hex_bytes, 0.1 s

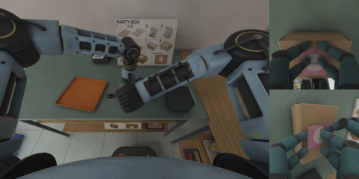R -20 413 264, -3 82 57, -2 -57 82, 23, tips 18 -19 131, 19 19 131, -19 20 131, -19 -21 131. L -19 429 338, 0 100 0, 100 0 -4, 14, tips 19 15 131, 19 -15 131, -19 -15 131, -19 15 131. Base. Head 0 54. Camera 512, 0 81 58, 100 0 0

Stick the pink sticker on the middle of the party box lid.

7FF7E27EF8317E9821CAA800800800800800800800800800800800800800800800800800800DE0800800800800800800800800800800800800800800800800800
